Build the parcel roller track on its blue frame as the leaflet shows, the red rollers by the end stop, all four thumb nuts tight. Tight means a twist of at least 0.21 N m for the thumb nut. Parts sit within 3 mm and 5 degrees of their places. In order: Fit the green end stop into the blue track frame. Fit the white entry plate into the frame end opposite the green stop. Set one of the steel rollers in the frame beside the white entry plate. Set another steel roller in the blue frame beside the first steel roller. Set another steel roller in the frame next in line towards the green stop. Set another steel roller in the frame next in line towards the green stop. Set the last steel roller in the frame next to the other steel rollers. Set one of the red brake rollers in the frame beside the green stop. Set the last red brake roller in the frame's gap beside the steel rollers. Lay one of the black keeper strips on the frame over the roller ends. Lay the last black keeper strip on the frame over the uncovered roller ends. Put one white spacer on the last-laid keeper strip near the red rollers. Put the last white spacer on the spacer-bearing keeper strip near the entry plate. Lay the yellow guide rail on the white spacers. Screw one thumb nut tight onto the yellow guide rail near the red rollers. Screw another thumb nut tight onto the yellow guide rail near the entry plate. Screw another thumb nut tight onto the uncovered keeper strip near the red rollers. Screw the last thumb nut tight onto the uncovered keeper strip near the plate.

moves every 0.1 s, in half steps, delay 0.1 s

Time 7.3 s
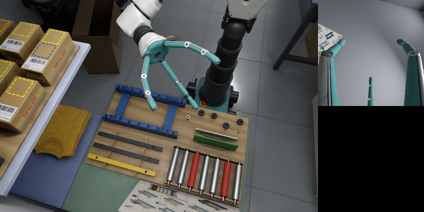C561 R513616327551498414471406485175t500404700i583548700m417548700e441591470

hold
R505498502
hold
hold
hold
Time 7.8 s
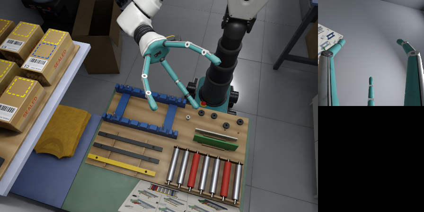C561 R513616327551499414471406484175t500404700i583548700m417548700e442590470

hold
R508494503
R510492504
hold
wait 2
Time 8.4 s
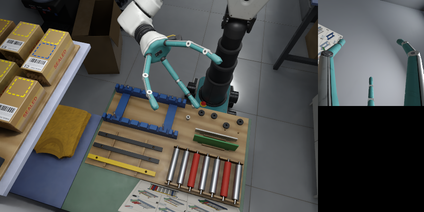C561 R514615327551499414471406484175t500404700i583548700m417548700e442589470

hold
R505498502
R514504503503496501500
R527514502509492501500
R546530502518484501500
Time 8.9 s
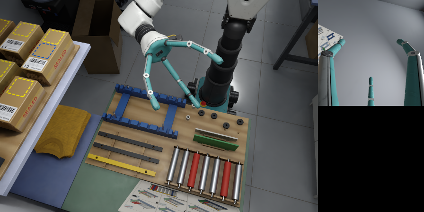C561 R515616328552500414471406483175t500404700i583548700m417548700e442589470

R566548503528478504500
R583566507539472505500
R594584513550468510500
R600602522559466512500e510500431
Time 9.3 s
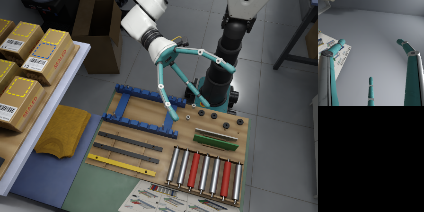C561 R525626328562514423476410464175t500404700i583548700m417548700e443588464

R601620530568468517500e512512419
R595632536575472523500e516518409
R585640543579480530500e522528400
R572640548580488536500e529534393
